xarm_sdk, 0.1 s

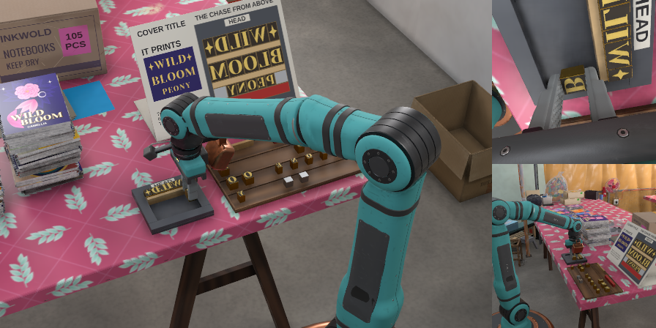R 492 218 44, 0 0 -100, 100 2 0, 25. Camera -857 647 1378, 69 -29 -66, -40 -92 -1
arm.set_servo_cartesian([491.7, 218.1, 43.9, 179.7, 0.1, 91.2])
arm.set_gripper_position(192)

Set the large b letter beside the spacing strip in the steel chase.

arm.set_servo_cartesian([491.6, 215.6, 32.7, 179.7, 0.1, 91.2])
arm.set_gripper_position(154)
